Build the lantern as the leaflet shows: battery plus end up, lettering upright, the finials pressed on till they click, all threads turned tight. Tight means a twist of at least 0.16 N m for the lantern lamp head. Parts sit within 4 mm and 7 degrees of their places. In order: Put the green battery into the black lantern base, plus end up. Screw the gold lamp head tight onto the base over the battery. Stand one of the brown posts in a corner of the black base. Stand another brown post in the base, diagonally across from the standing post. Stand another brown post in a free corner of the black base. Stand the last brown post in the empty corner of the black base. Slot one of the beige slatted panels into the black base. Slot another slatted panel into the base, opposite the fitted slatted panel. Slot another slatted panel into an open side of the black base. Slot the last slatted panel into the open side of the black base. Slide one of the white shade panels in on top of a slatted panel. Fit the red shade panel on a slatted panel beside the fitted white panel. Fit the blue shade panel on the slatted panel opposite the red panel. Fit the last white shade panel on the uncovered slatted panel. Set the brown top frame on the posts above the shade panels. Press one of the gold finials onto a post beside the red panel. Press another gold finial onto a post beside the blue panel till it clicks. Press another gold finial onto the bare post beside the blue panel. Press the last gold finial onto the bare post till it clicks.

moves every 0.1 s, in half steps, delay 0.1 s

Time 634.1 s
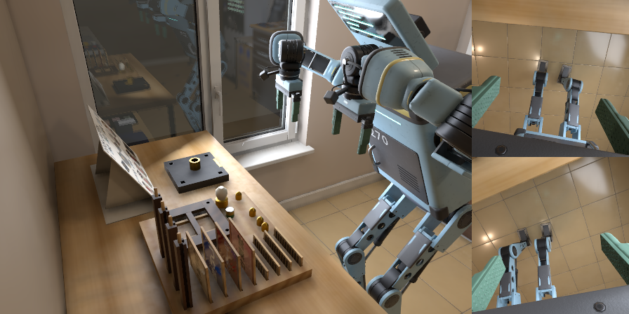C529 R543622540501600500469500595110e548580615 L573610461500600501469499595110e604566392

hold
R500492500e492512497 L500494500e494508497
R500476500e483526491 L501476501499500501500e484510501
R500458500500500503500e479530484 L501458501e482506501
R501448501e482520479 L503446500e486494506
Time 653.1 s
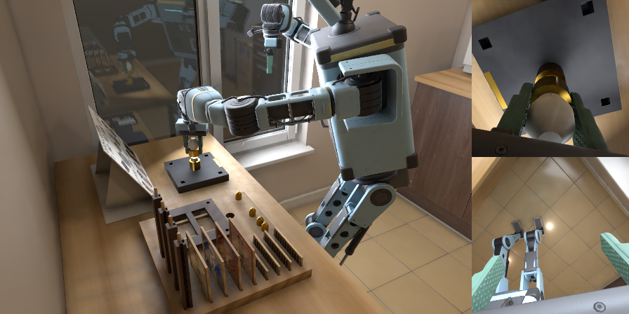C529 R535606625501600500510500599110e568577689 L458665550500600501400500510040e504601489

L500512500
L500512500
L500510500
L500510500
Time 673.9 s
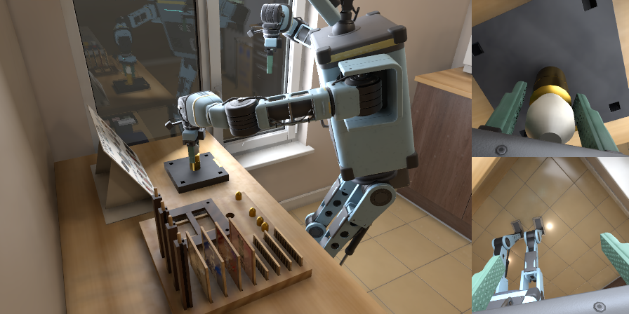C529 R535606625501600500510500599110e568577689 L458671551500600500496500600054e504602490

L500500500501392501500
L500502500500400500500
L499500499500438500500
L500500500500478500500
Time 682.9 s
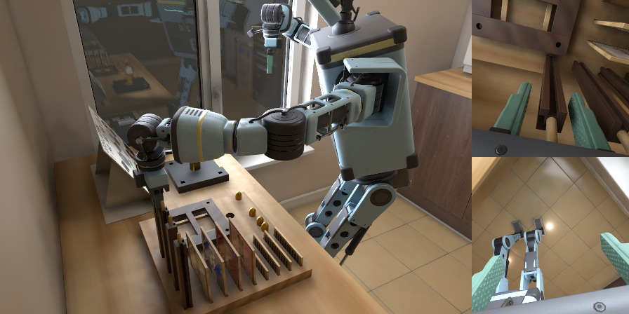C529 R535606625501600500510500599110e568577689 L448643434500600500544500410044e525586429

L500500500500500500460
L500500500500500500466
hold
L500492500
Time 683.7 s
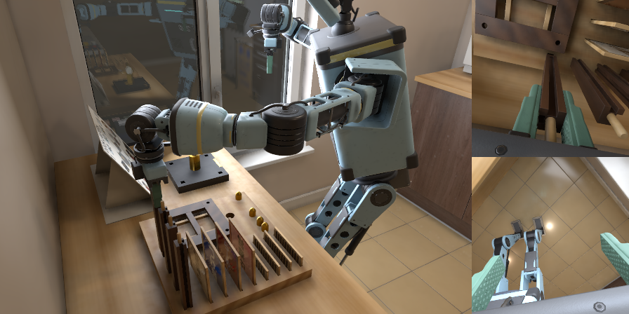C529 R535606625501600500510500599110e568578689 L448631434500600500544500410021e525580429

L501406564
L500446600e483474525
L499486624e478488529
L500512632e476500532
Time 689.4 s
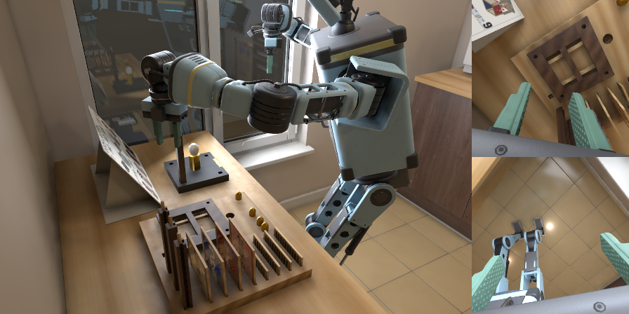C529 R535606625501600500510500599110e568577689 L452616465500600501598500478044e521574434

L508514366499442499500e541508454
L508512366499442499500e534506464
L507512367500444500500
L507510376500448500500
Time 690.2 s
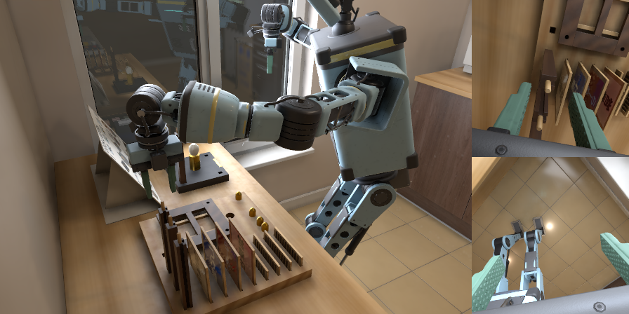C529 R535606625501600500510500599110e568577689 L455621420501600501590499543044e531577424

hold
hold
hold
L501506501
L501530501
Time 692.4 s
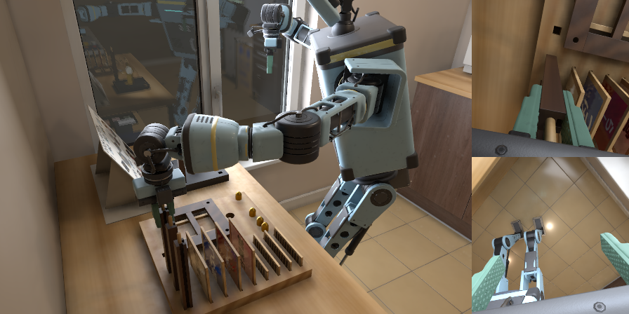C529 R535606625501600500510500599110e568578689 L455642420500600500590500543021e532585422

L503416514500502500500
L510404538500510500500
L518420569500520500500e510468496
L525454596500528500500
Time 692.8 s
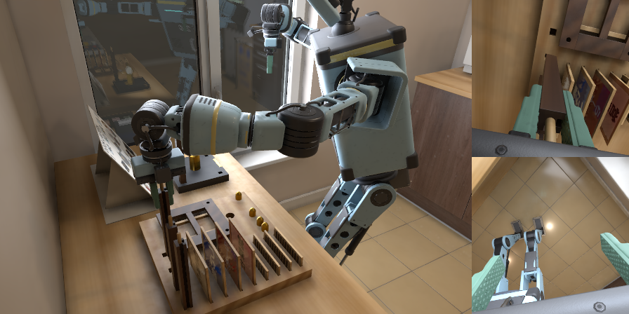C529 R535606625501600500510500599110e568577689 L456624426499600500592500539021e533578421

L529486615500534500500
L531506623501536499500
L531510623501536499500e489500508
L530512625501536499500e481496515
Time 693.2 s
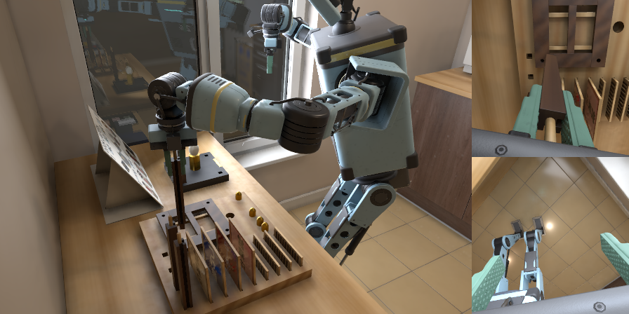C529 R535606625501600500510500599110e568577689 L463622450500600500599500515021e533578422

L530510625500536500500
L530508625501534501500
L530510625501534499500
L531514626501536499500e459498543
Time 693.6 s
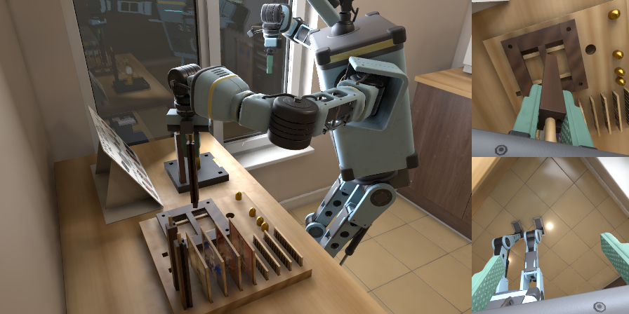C529 R535605625501600500510500599110e568578689 L469624477499600500599501489021e526578428

L531512623500536500500e456494552
L530508622500536500500e454496559
L530510625500536500500e453498569
L529512623500536500500e453498577
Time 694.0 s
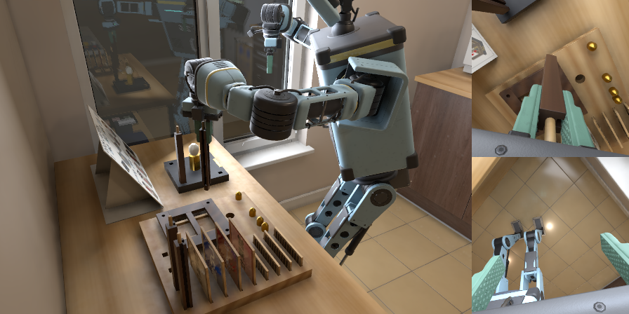C529 R535605625501600500510500599110e568577689 L475626500500600500594500465021e518577437

L524510625500536500500e454500584
L516512625501536499500e455504594
L503510626503536500500e461502606
L490508624501536501500e468502613
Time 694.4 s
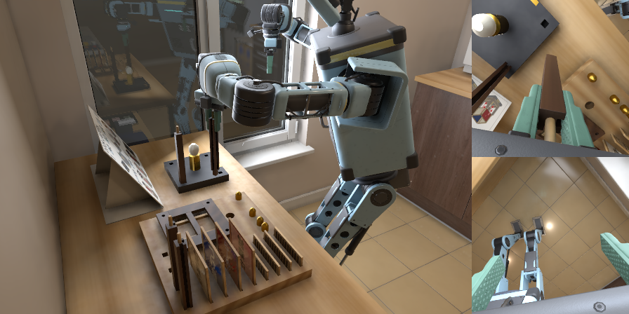C529 R535606625501600500510500599110e568577689 L480629530500600500579500439021e506577461

L479508624499536501500e476504621
L468512621500536500500e483508626
L458508617501536501500e495506626
L455510611501534501500e506508629
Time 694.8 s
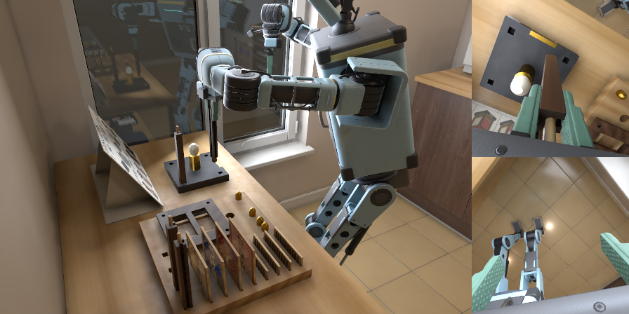C529 R535606625501600500510500599110e568578689 L475631557500600500559500420021e502578489

L459510593501528501500e514506615
L473516563500520503500
L483516534500512503500
L490508510
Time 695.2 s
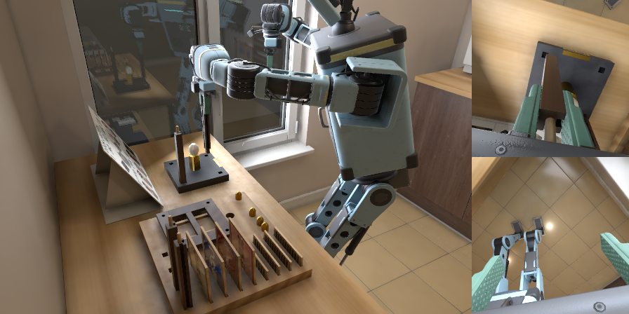C529 R535606625501600500510500599110e568577689 L468634575500600500543500410021e505580508

hold
hold
hold
hold
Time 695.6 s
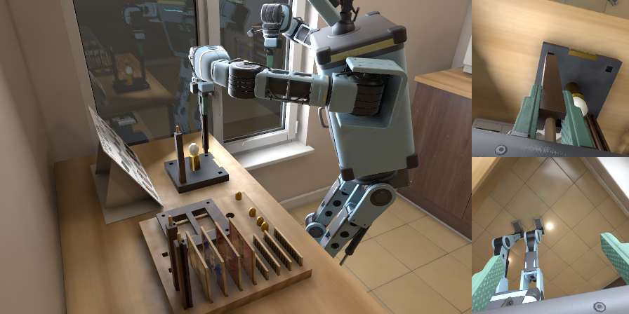C529 R535606625501600500510500599110e568577689 L467634575499600500542501409021e505580508

L501498499
L501502499
L500506500
L500510500
L501512501
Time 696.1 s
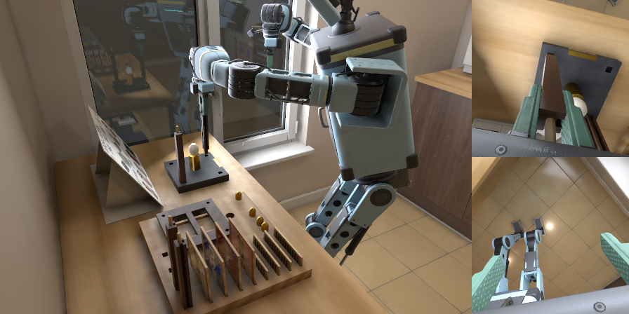C529 R535606625501600500510500599110e568577689 L467635575499600500543501410021e505581508

L500512500
L500510500
L500510500
L500512500
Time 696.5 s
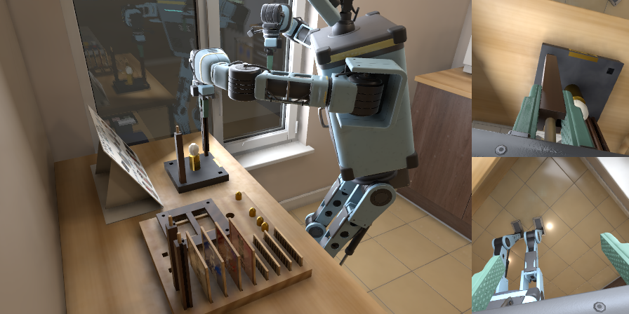C529 R535606625501600500510500599110e568577689 L468637575499600500543501410021e505582508

L500512500
L500512500
L500512500
L500510500
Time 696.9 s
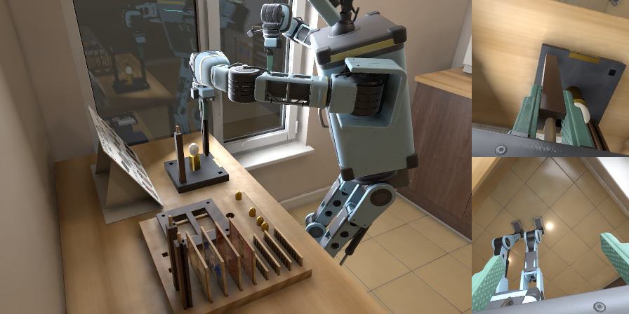C529 R535606625501600500510500599110e568577689 L468640575499600501543501410021e505584508

L500510500
L500512500
L500510500
hold
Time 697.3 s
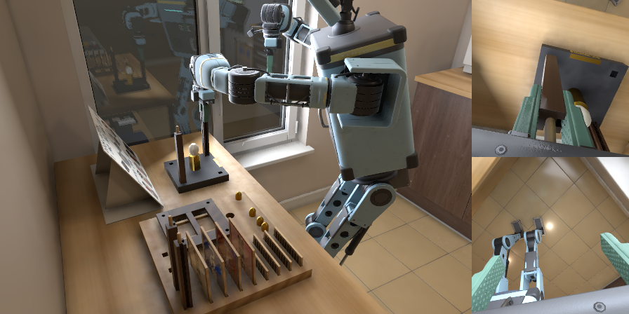C529 R535606625501600500510500599110e568577689 L468642575499600500543501410021e505585508

hold
L500504500500500500523
hold
hold
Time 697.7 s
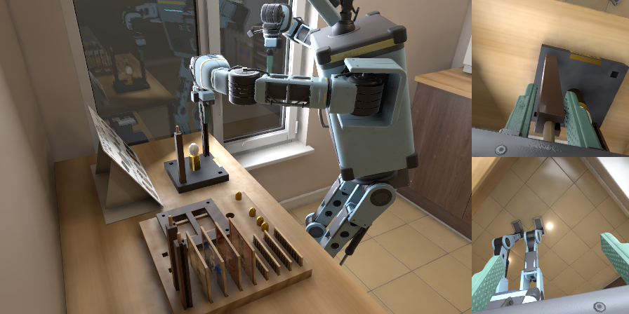C529 R535606625501600500510500599110e568577689 L468643575499600500543501410044e505585508

hold
L500484500
L500452500
L500416500
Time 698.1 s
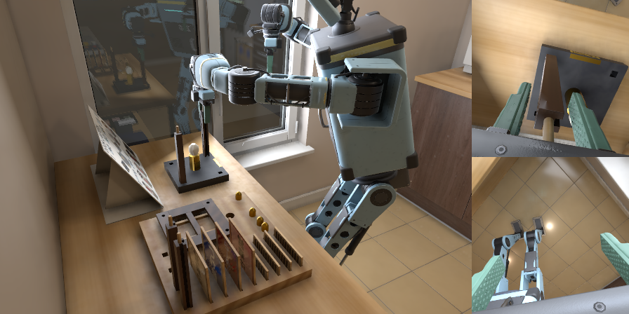C529 R535606625501600500510500599110e568577689 L467639575499600500543501410044e505583508

L500390497e504438501
L500384480500496500500e503434489
L499402448500486500500e496446453
L497434414501476499500e488468416
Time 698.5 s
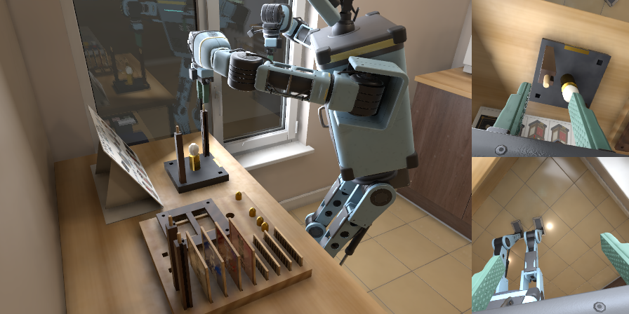C529 R535605625501600500510500599110e568577689 L467615570498600500547501412044e505571503

L494474388500470497500e488488391
L493496375499466499500e494498380
L496506370500466500500e501504376
L497508371501466499500e510512378
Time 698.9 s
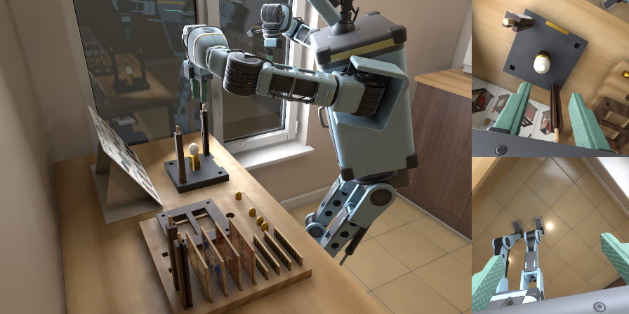C529 R535606625501600500510500599110e568577689 L466613545499600501566501425044e504569478

L496506373500466497500e519508388
L496510373499466499500e526508396
L496508373499466499500e534506400
L496510370499464499500
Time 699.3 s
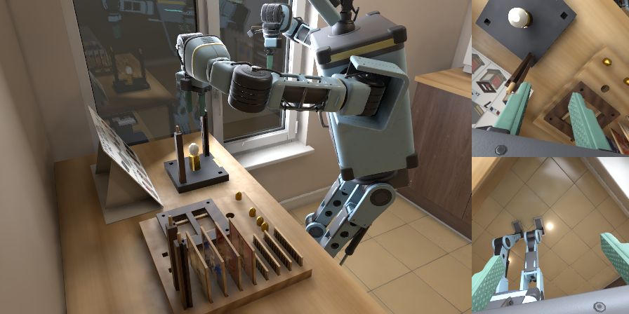C529 R535606625501600500510500599110e568577689 L466614517499600501583501445044e510571455

L496506370500464500500
L496506373500466500500
L496508373500466500500
L496508373499466499500e547508434
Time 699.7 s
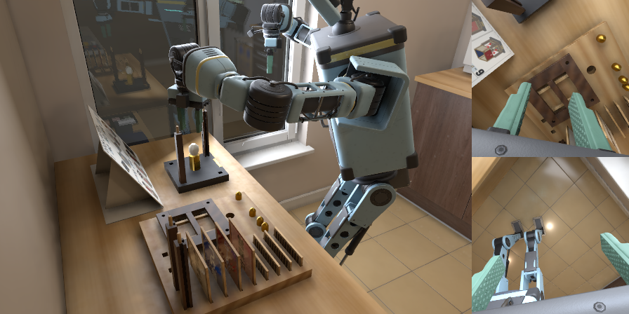C529 R535606625501600500510500599110e568577689 L465616489499600501595501469044e519575436

L496508373499466499500e549504441
L496508370500466500500e550504445
L496506370500466500500
L497510371499466499500
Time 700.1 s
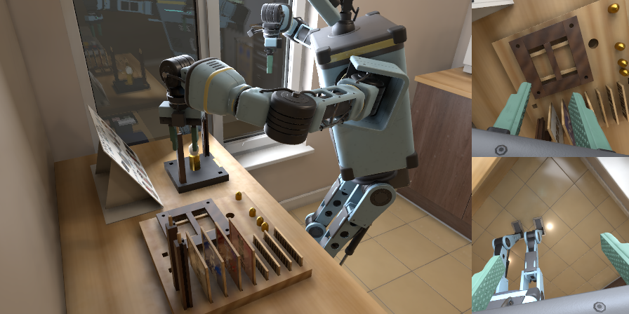C529 R535605625501600500510500599110e568577689 L464617461500600501600500494044e530576424

L496508373500466500500
L496508373500466500500
L496506373500466500500
L496508376499466499500e517498489
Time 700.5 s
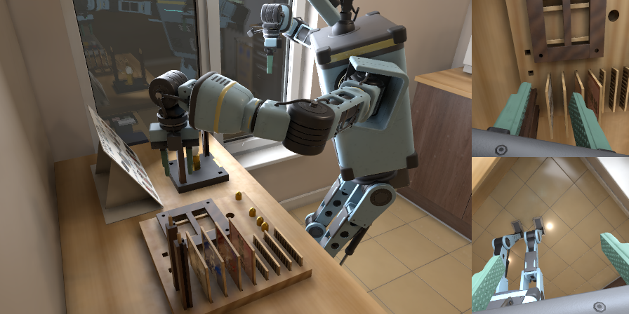C529 R535606625501600500510500599110e568577689 L463619433500600501598500519044e537578419

L496508376499466499500
L497506388499470501500
L497504414499476501500
L498504443499484501500
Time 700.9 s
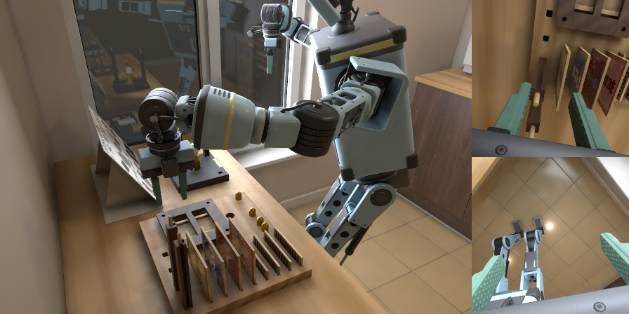C529 R535605625501600500510500599110e568577689 L462621409500600501591499541044e537578418

L497502475
hold
L499498501499500499500
hold
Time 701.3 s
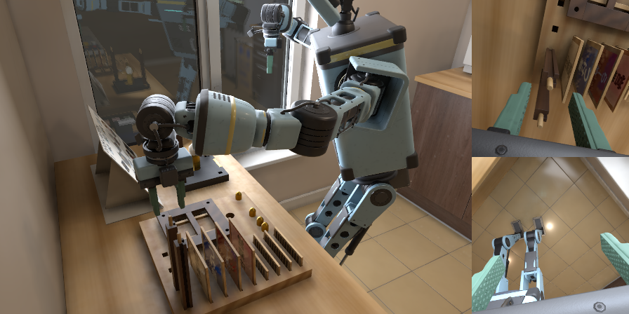C529 R535606625501600500510500599110e568577689 L462621406500600501590500544044e537578418

hold
L499530501
L499560501
L499574499
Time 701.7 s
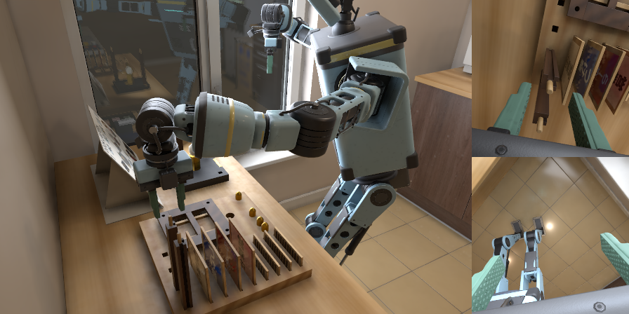C529 R535606625501600500510500599110e568577689 L462627406501600500590499544044e537580418

L499572499
L500566500e506516497
L500554500
L500530500
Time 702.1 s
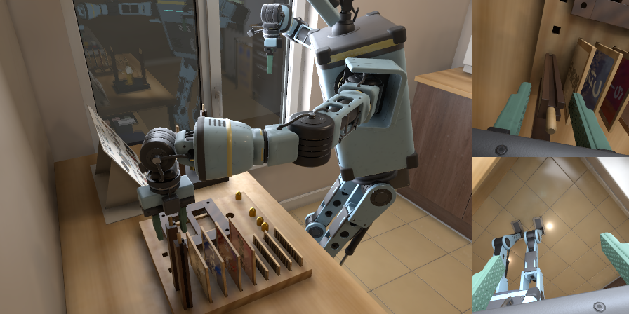C529 R535605625501600500510500599110e568577689 L462641406501600500590499544044e537584418

L500512500
hold
hold
L501500499500500500460
L501500499500500500460
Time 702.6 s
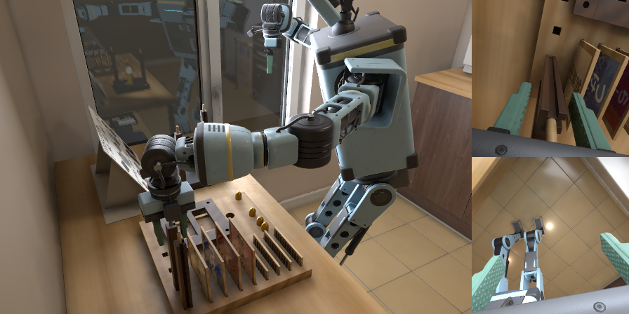C529 R535606625501600500510500599110e568577689 L462642406501600500590499544044e537585418

L500500500500500500464
hold
hold
hold
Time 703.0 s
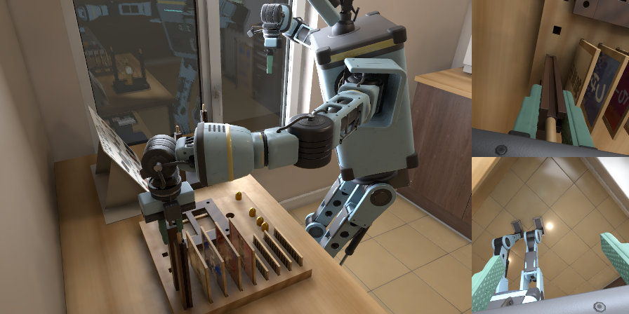C529 R535606625501600500510500599110e568577689 L462643406500600500590499544021e537585418

L500480500
L500442500
L493412515500494500500
L480400542500484500500
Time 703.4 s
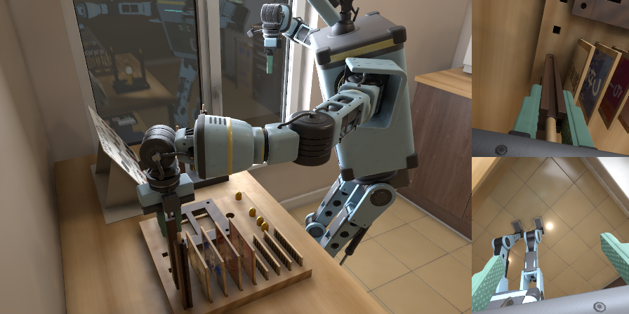C529 R535605625501600500510500599110e568577689 L461632407500600501589500545021e537582418

L475414575500474500500
L479446604500464500500e483476517
L492478623500458500500e490486510
L507496627500456500500e496498504
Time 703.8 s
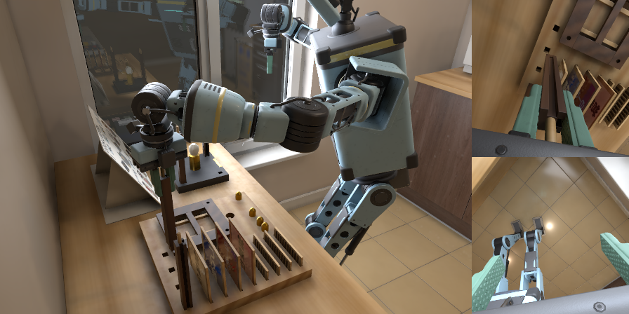C529 R535606625501600500510500599110e568577689 L457619424500600500578500563021e533577421

L520506629500456500500e497502503
L526514629500456500500
L528516629501458499500
L530518628503460500500
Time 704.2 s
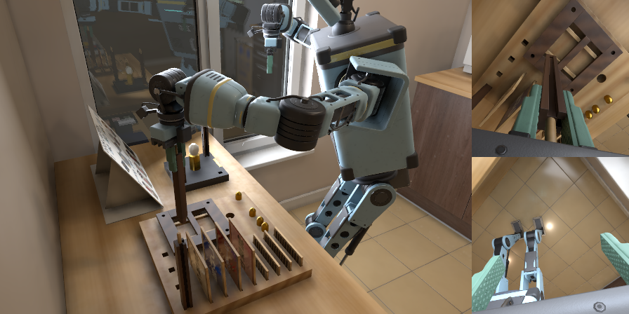C529 R535606625501600500510500599110e568577689 L462621455500600500550500586021e531577423

L530518630501458501500e476498524
L530518628500458500500e467496532
L530516628501458499500e461498541
L531520629501458499500e457502548
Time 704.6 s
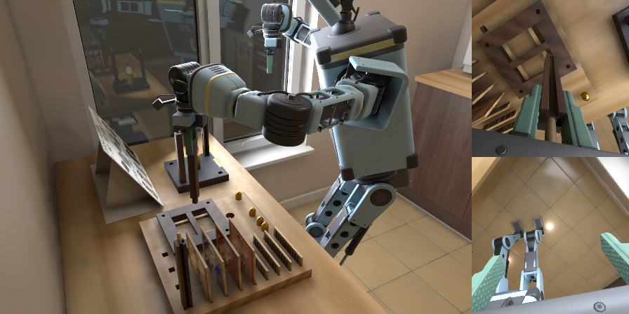C529 R535606625501600500510500599110e568578689 L469625483500600500522500598021e524577430

L530512628501458501500e457498553
L531518626501458501500e453498566
L530516628501458501500e454498573
L530516628501460501500e454498582
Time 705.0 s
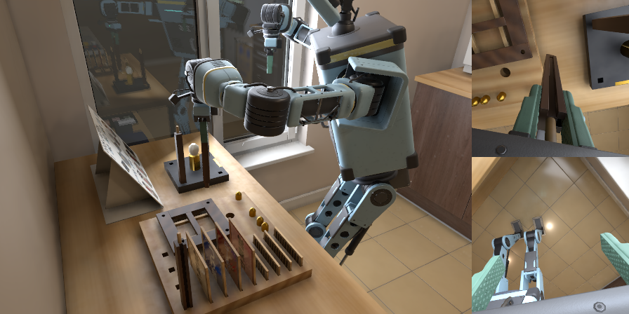C529 R535605625501600500510500599110e568577689 L476628511500600500491500600021e514577444

L531518626500460500500e457502587
L530516625500458500500e462502593
L524516605501464501500e472502580
L519522574503476500500
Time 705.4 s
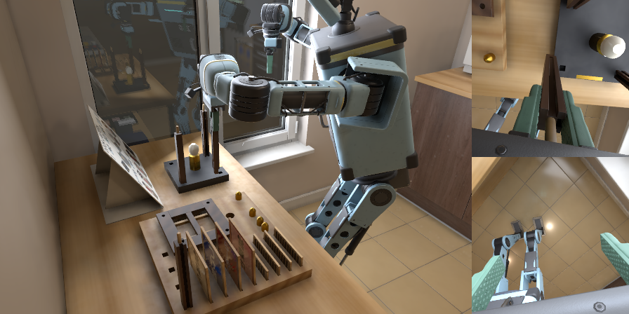C529 R535605625501600500510500599110e568577689 L481631534500600500466500594021e507577459

L510520538503486500500
L503506514
hold
L500500500
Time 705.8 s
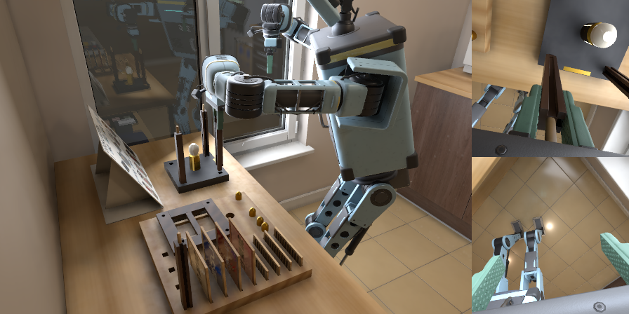C529 R535605625501600500510500599110e568577689 L483634541500600501457499590021e505578467

hold
L501500499
L504500499
L504504499
L501508499
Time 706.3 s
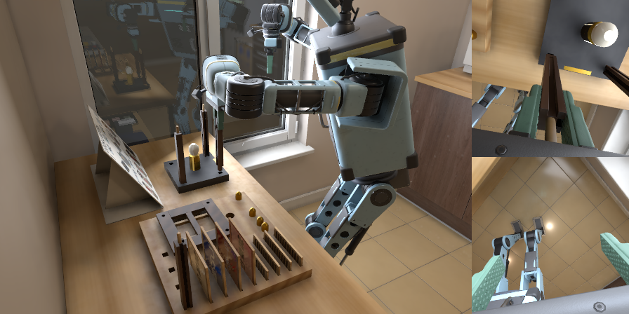C529 R535606625501600500510500599110e568577689 L484635541500600501458499591021e505579467

L500510500
L500510500
L500512500
L500512500
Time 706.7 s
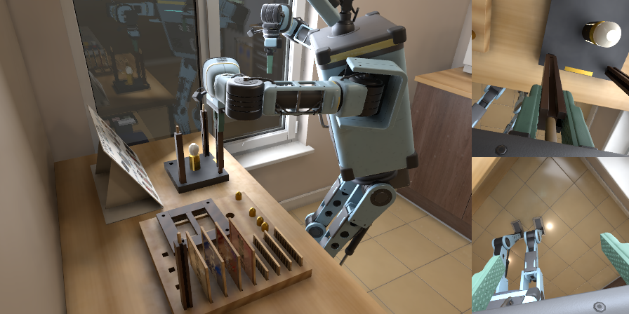C529 R535606625501600500510500599110e568577689 L484637541500600501458499591021e504580467

L500512500
L500510500
L500510500
L500512500
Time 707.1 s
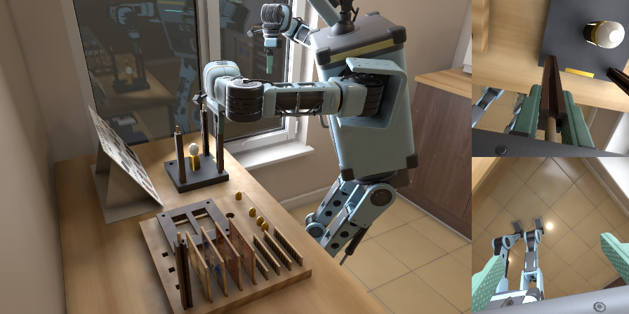C529 R535606625501600500510500599110e568577689 L484639541500600501458499591021e504581467

L500512500
L500512500
L500512500
L500512500
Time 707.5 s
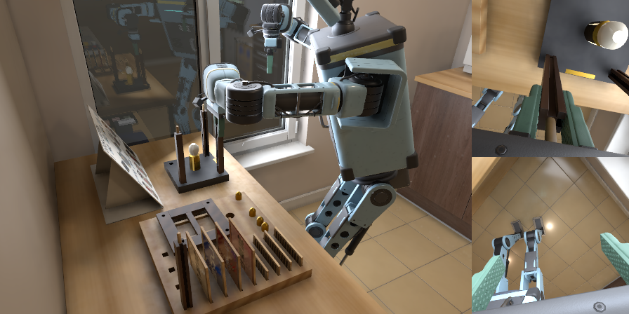C529 R535606625501600500510500599110e568577689 L484642541500600501458499591021e504583467

L500508500
L500508500
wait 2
L500500500
hold
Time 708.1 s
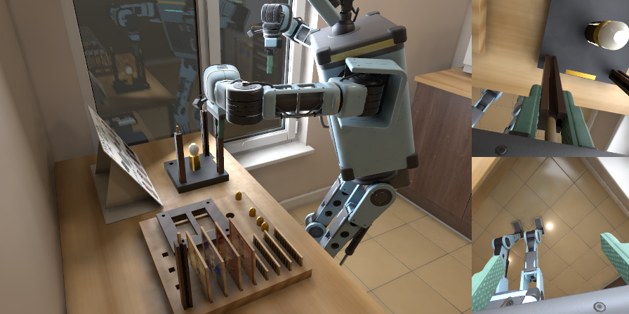C529 R535606625501600500510500599110e568578689 L484642541500600501458499591021e504583467

hold
hold
L500500500500500500522
hold
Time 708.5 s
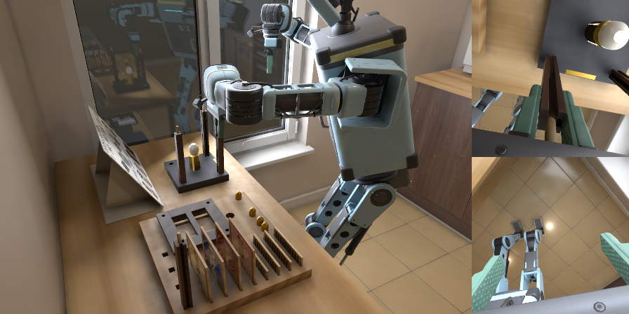C529 R535606625501600500510500599110e568577689 L484642541500600501458499591030e504583467

hold
hold
L500498500
L500474500
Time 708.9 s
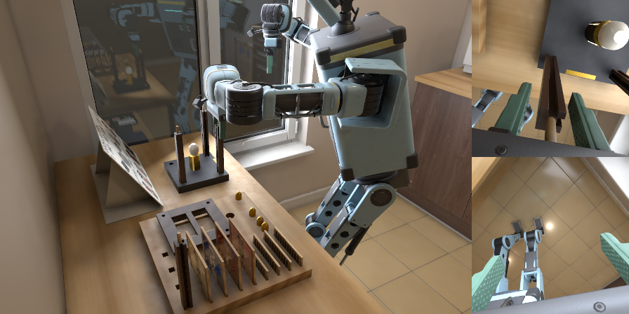C529 R535606625501600500510500599110e568577689 L484642541500600501458499591043e504583467

L497444500
L492416497
L485400493
L471418470e509456489
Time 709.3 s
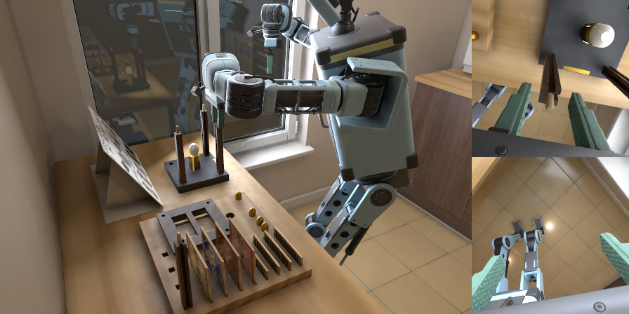C529 R535605625501600500510500599110e568577689 L482626541500600501458499591043e505575467

L460452444499500499500
L477498422
L504536415
L518546429499500501500
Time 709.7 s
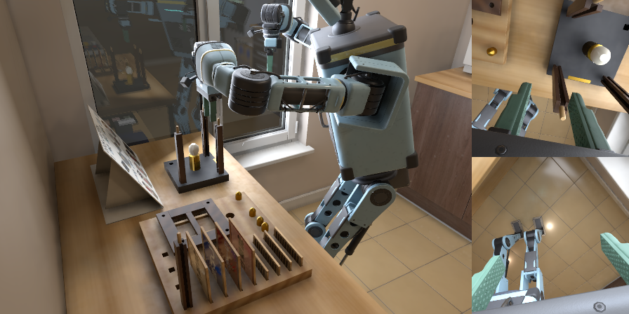C529 R535606625501600500510500599110e568577689 L477622528500600500458500591043e507573460

L519534451
L512520475
L503506492499500499500
hold
